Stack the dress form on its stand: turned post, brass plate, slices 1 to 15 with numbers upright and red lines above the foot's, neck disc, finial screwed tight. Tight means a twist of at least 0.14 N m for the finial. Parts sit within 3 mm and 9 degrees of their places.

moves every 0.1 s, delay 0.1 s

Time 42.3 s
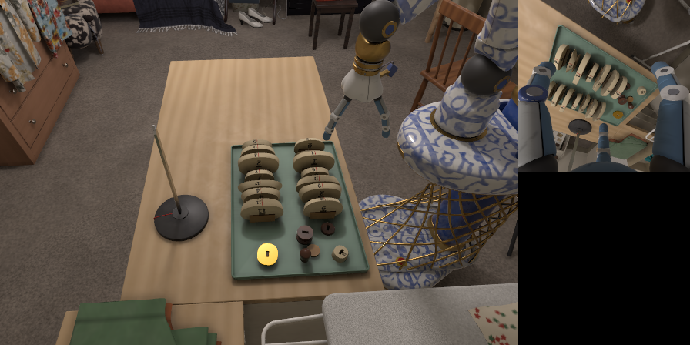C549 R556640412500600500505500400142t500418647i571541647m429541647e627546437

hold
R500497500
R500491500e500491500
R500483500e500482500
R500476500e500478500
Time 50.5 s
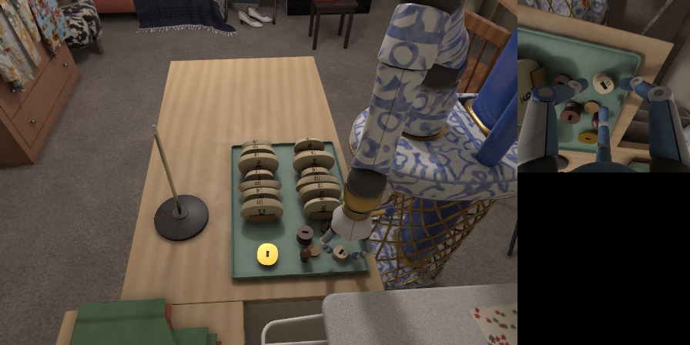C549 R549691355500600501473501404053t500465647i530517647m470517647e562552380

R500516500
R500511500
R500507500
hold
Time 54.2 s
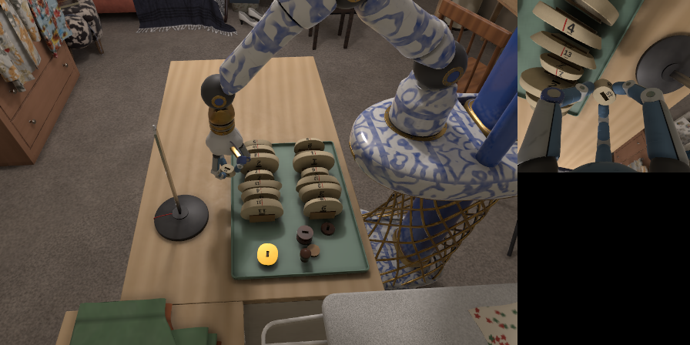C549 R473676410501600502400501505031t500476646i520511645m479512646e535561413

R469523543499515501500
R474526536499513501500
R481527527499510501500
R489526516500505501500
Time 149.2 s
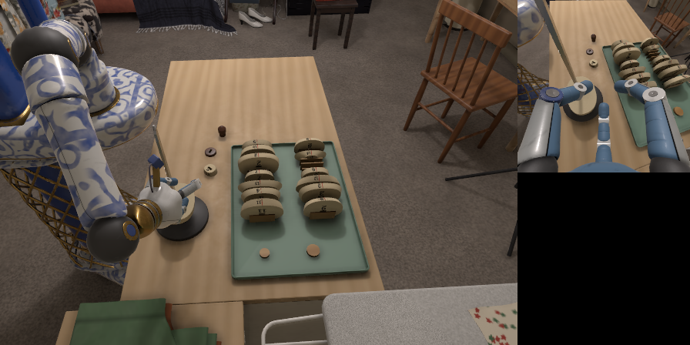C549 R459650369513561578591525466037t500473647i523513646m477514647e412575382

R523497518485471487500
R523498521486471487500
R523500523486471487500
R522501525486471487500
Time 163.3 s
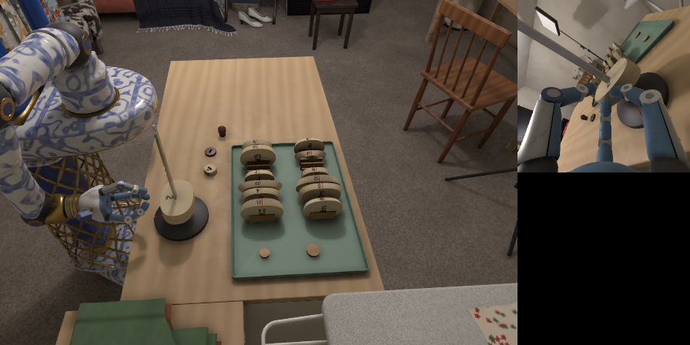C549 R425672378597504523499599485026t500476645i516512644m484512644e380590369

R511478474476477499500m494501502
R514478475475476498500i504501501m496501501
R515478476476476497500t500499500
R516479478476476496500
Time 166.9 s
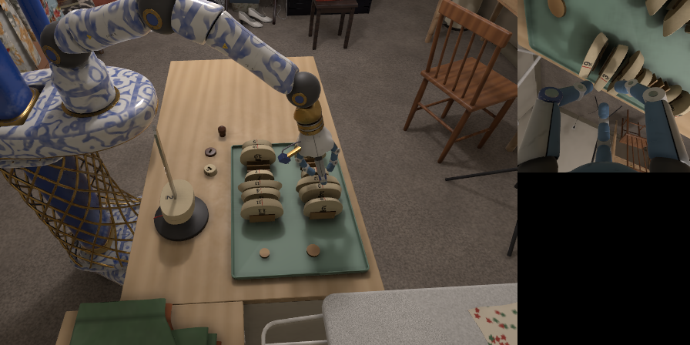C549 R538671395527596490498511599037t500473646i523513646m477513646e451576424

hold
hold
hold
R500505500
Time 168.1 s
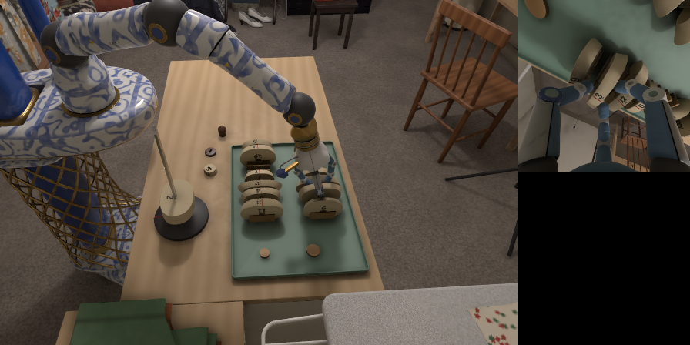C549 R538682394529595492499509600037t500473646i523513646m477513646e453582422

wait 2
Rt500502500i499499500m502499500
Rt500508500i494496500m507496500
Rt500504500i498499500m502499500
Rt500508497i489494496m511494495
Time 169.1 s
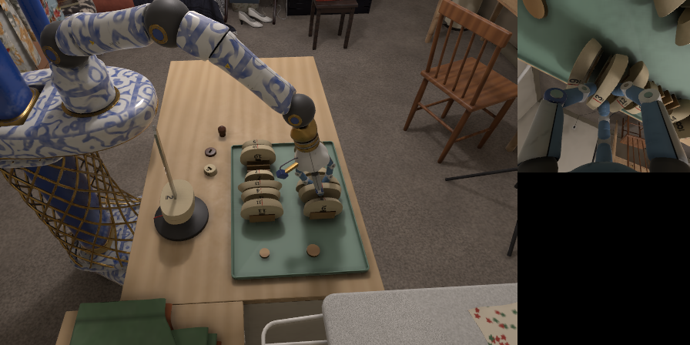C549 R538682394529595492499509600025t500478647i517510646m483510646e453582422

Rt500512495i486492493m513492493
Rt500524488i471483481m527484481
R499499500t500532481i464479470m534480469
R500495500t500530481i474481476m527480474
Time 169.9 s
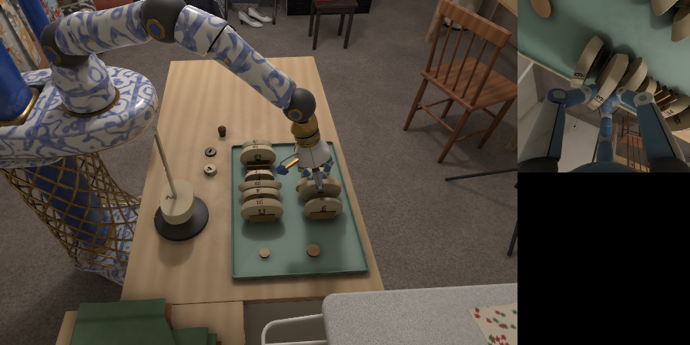C549 R538674394529595492499509600008t500484645i505508641m495508642e450577423

R493455498505510503500t500526484i478482479m523482478
R488457496509518505500i479482480m522482479
R483461493512525508500t500525485i479483481m522482480
R480465492514528509500
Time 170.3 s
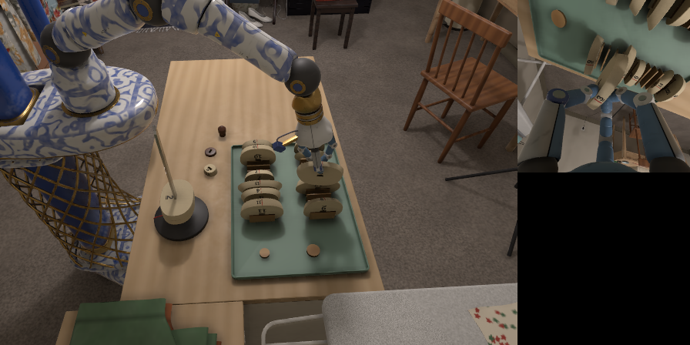C549 R532654393520598497524498597008t500484645i505508641m495508642e447569422

R479465492515530509500
R478466491515530509500
R478468491515530510500i480483482
R478468491516531511500t500525486m521483481
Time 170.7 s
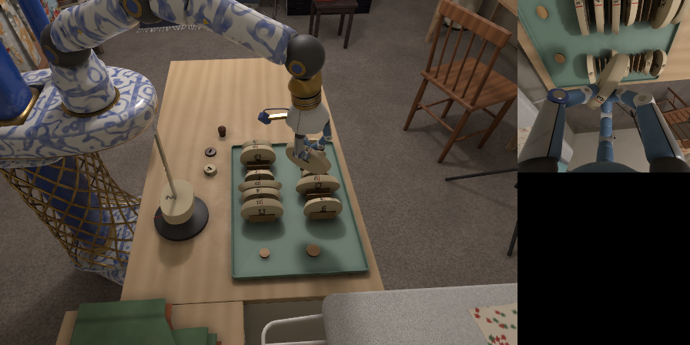C549 R523639389510599512565485574008t500483645i505508641m495508642e444569418

R477469492516531510500
R476470492516530510500t500524486
R475471492516530511500
R475473492516530511500i481484483m520483482
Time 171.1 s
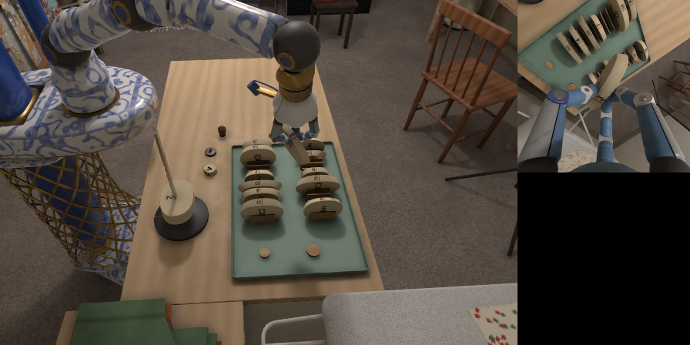C549 R513626386506595531593484533008t500483645i505508642m495508642e441570411

R474473492516530511500t500523487i481484484
R473474492517529511500i482484484m519484483
R473476493517529511500
R472478493517529511500
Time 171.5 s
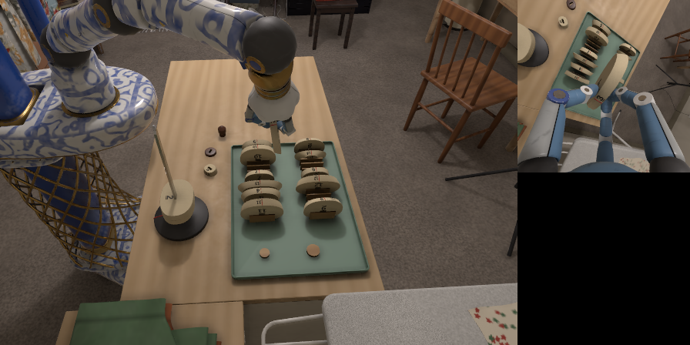C549 R503616384509588547600494492008t500483645i505508642m495508642e434565405

R471479493518529511500
R470481493519528511500i482484485
R469483493519527511500
R467485494519527510500m518484484e474479500
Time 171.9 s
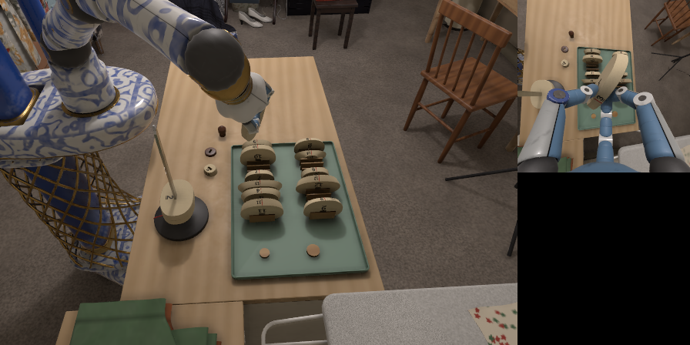C549 R490605381521574564583521449008t500483645i505508642m495508642e422557402

R466487494520527510500t500522488
R465490494521527510500i483485485
R464493494521526510500
R462496495522525509500i483485486m518485485
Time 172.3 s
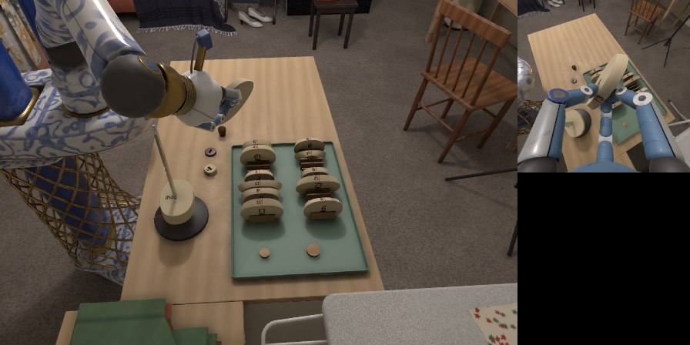C549 R477601379538559571556546432008t500483645i505508642m495508642e410548403

R461499496523524508500t500521488i484485486m517485485
R459502496523524507500
R458504497523523506500
R456508497525523506500
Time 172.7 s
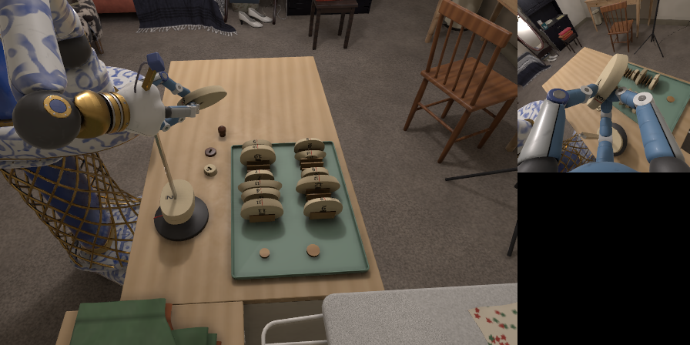C549 R458601377563537569520577440008t500483645i505508642m495508642e399542405

R454512498526523505500
R452515498526522503500
R452516499526521501500e476503489
R454519499525520500500e468506485
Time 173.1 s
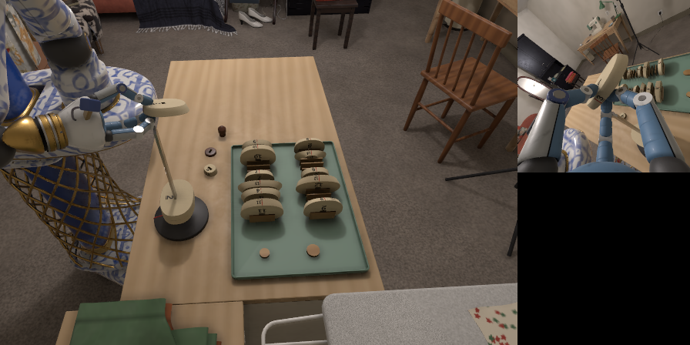C549 R438606376583515553500596471008t500483645i505508642m495508642e389541403

R459519501524518499500e462508485
R478515505518513498500e471506490
R499512509511508499500e488504495
R516508510505503500500
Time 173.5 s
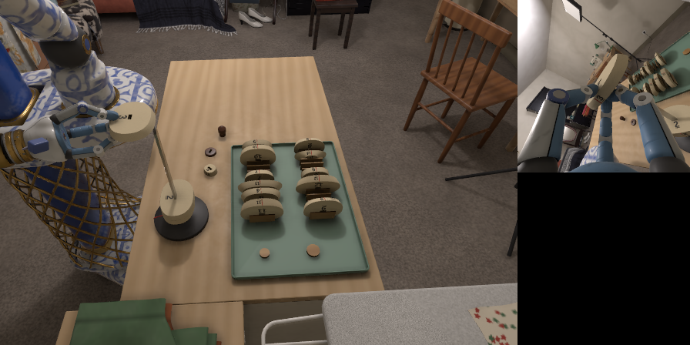C549 R428612377593501537500600498008t500483645i505508642m495508642e377543398

R523504510
R519502508
R511501504
R504500501
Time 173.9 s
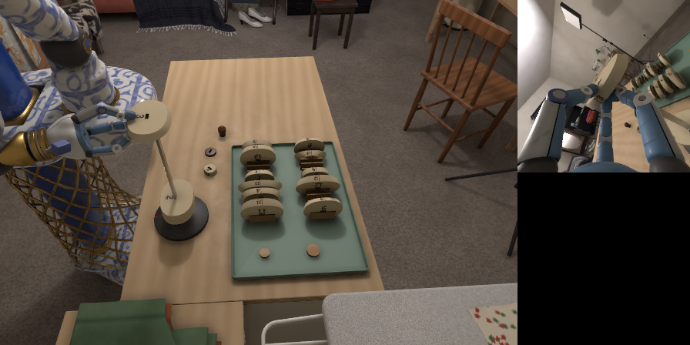C549 R436614381593500536500600500008t500483645i505508642m495508642e381543399

hold
hold
R500501501501500499500
R500503501501500498500
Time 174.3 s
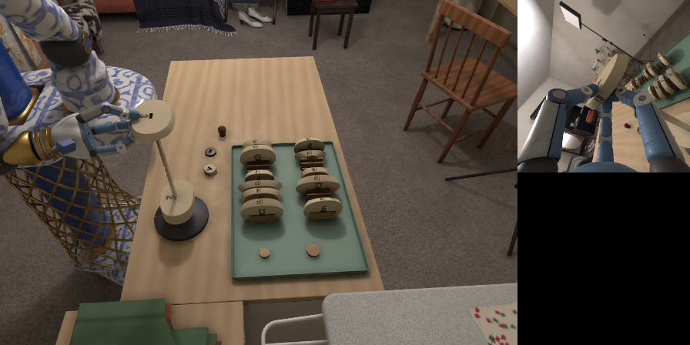C549 R436614381593500536500600500008t500483645i505508642m495508642e381543398

R500506501501500497500
R501508501501500497500
R501508501
R500508501
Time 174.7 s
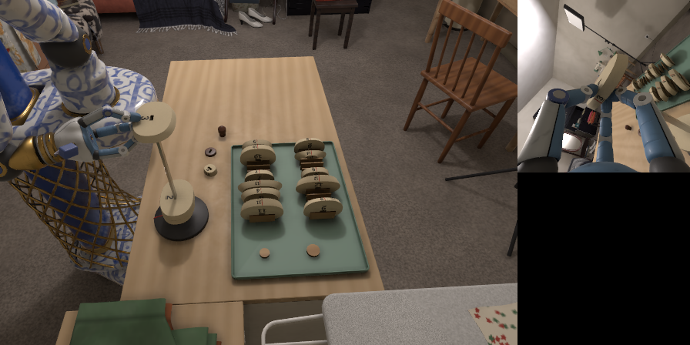C549 R436617381593496536504600502008t500483645i505508642m495508642e381546395

R500506501
R501505500
hold
R501501500
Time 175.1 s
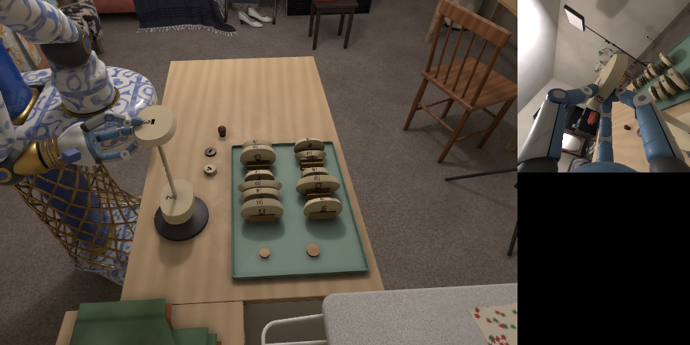C549 R436619382593496536504600502008t500483645i505508642m494508642e381548393

hold
hold
R501502500
R501505500
R501513500
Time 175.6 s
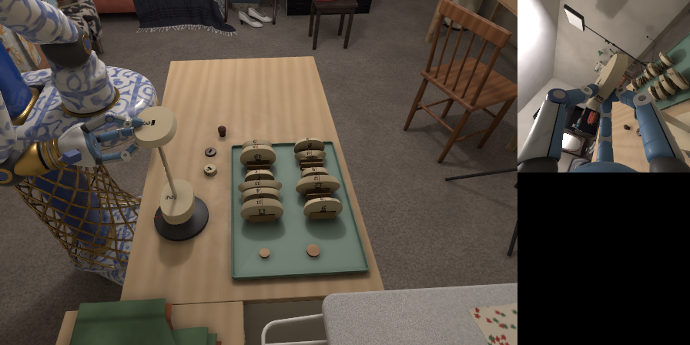C549 R436620381593496536504600502008t500483645i505508642m494508642e381548392

R501522500
R501533500501501501500t500522488
R501542500m518485485
R501547500500500501500
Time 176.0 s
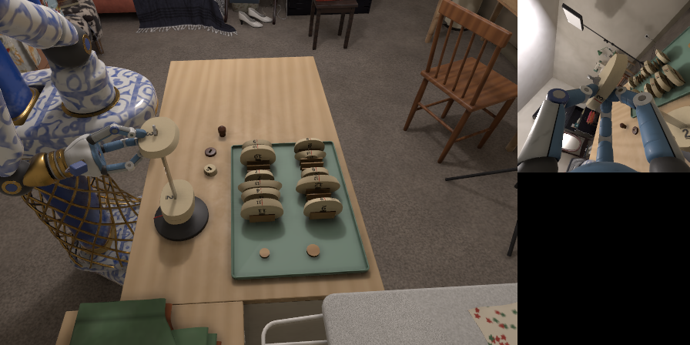C549 R436634381593496535503600503008t500483645i505508642m494508642e381559384

R501548500
R501549501
R501549501m517485485
R501547501
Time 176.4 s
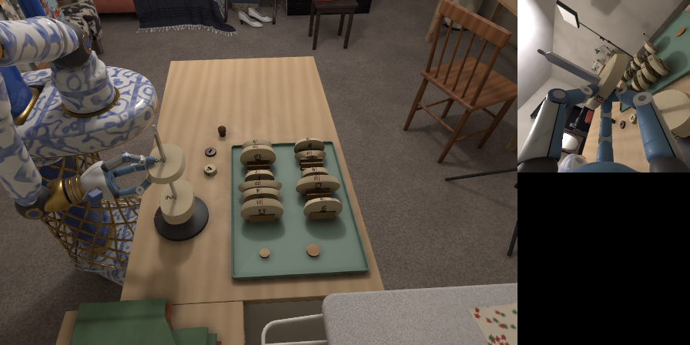C549 R436652382593496536503600503008t500483645i505508642m494508642e382577373

R501543501
R501535501
R501526500
R501515500i484486486
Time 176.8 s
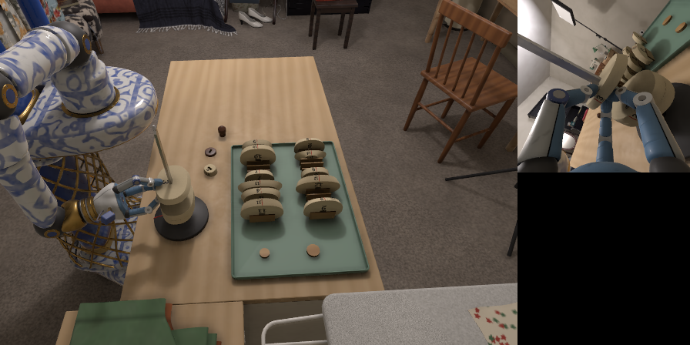C549 R436670382593496536503600503008t500483645i505508642m494508642e382592368

R501507501
Rt500521488
hold
hold
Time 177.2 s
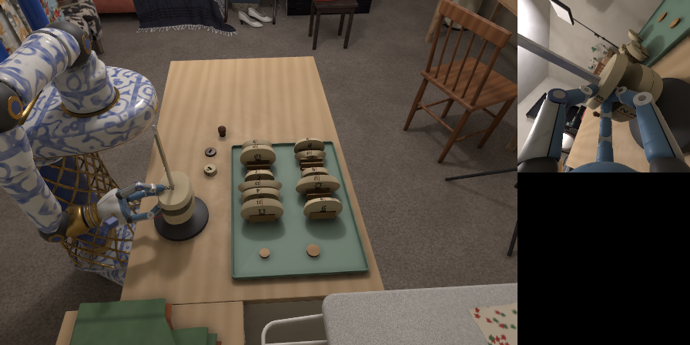C549 R436672382593496536503600502008t500483645i505508642m494508642e382593368

Rt500518491i486488489m515488488
Rt500507497i494495496m506495496
Rt500499500i501500500m499500500
Rt500499500i501501500m499501500
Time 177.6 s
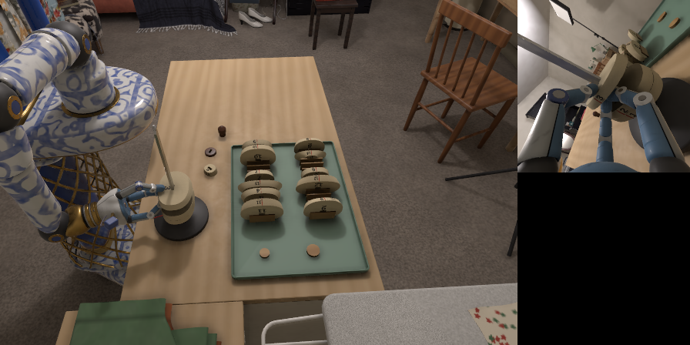C549 R436672382593496536503600502011t500481646i506508642m493509643e382593368

Rt500499500i501501500m499501500
Rt500499499i502501500m498501500
Rt500496500i507503501m494502501
R501500500t500493500i514505503m489504502
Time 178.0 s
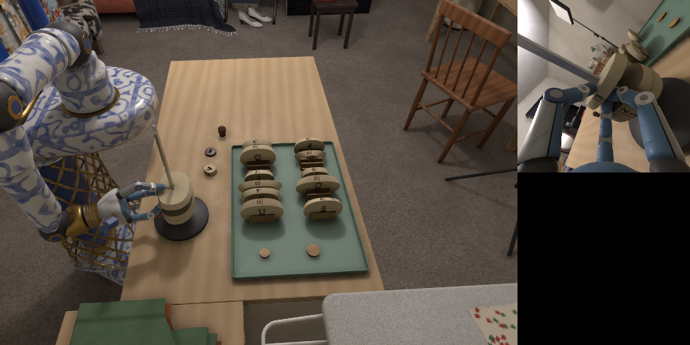C549 R436672382593497536503600502015t500478646i508509642m491510643e382593368

Rt500492501i518507505m488503503
Rt500496501i518507505m490502503
Rt500500501i515507504
R499501499t500502500i512507503m496501501
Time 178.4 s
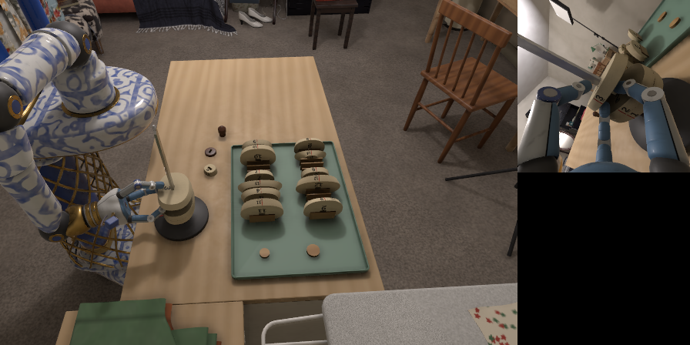C549 R436672382593497536503600502038t500472647i526512647m479513646e382593368

R496501498i508507502
R491500496
R486500495i501505500
R482499492499499500500i498503500
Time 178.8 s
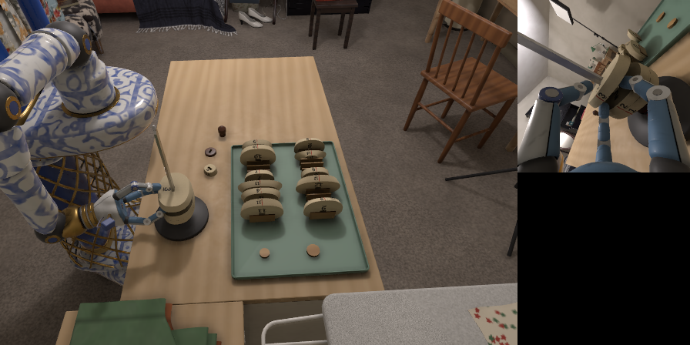C549 R431672380593497536503600502044t500473646i532518648m477514647e380593368

R480498489496497500500i495500499
R484494486489491499500i493496499
R491490485483486499500i494495499
R499487484478482499500i495496499
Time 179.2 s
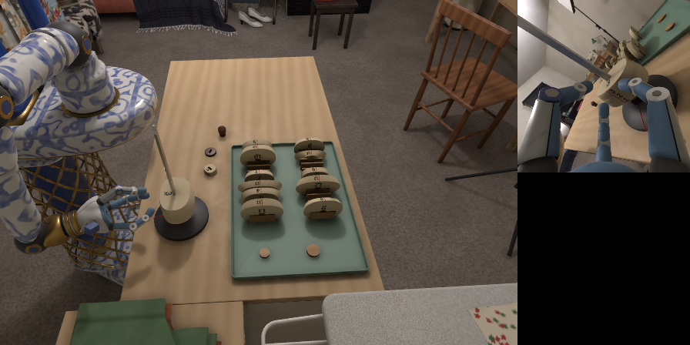C549 R426670375588502547504599487039t500473646i526515647m477514647e379591369

R504486484475479498500
R507485484474477497500
R508486485474477496500
R509487486475477495500
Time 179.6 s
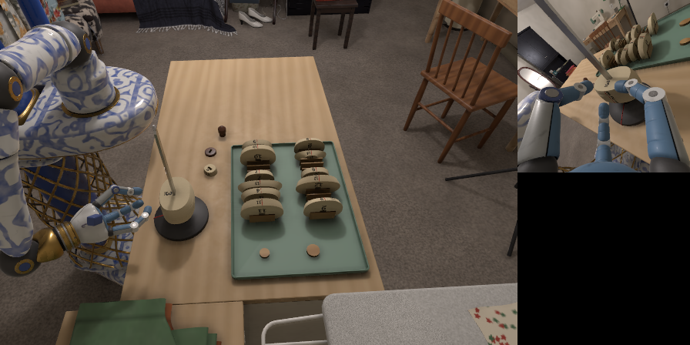C549 R428664368566525571521585451037t500473646i523513646m477514647e387583371

R510487487475476494500
R511487489476475493500
R511488491477474492500
R512489493479474492500
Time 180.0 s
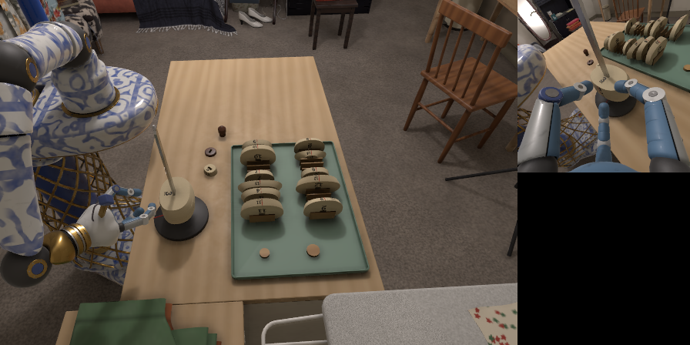C549 R431660364544543579547563439037t500473646i523513646m477514647e395578374

R514490494479473492500
R516491496480472491500
R517492498481472491500
R518494500482472491500
